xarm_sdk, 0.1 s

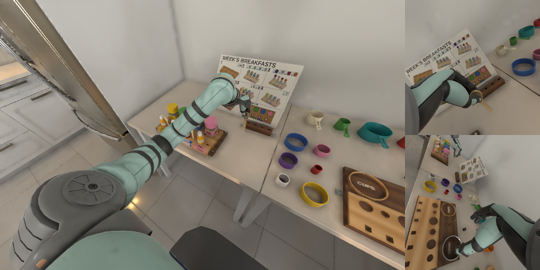R 505 -503 1091, 0 0 -100, 68 74 0, 64, tips 12 1 105, 18 78 105, 4 78 105. L 592 157 969, 8 -26 -96, -100 1 -9, 1, tips 13 -32 105, 18 -46 106, 3 -45 106. Base. Head 33 40. Camera 145 45 1339, 53 42 -74, 54 -84 -9
right.set_servo_cartesian([505.2, -503.2, 1091.0, 179.8, 0.1, 137.5])
right.set_gripper_position(675)
right.move_thumb(12.3, 1.1, 104.8)
right.move_index(18.3, 77.7, 105.5)
right.move_middle(3.8, 77.8, 105.2)
left.set_servo_cartesian([592.0, 157.0, 969.4, -174.9, -15.2, -91.9])
left.set_gripper_position(10)
left.move_thumb(13.1, -32.0, 104.6)
left.move_index(17.8, -45.6, 105.6)
left.move_middle(3.0, -45.5, 105.6)
base.move(0.0, 0.0, 0.0)
head.move(33.1, 40.2)

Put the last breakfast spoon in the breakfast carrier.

right.set_servo_cartesian([505.4, -503.6, 1090.7, 179.8, 0.1, 137.5])
right.set_gripper_position(676)
right.move_thumb(11.8, 1.3, 104.8)
right.move_index(18.4, 77.9, 105.4)
left.set_servo_cartesian([545.2, 196.8, 968.0, -175.8, -15.0, -92.0])
left.set_gripper_position(0)
left.move_thumb(13.2, -38.1, 102.5)
left.move_index(17.5, -42.0, 104.3)
left.move_middle(3.2, -43.6, 104.7)
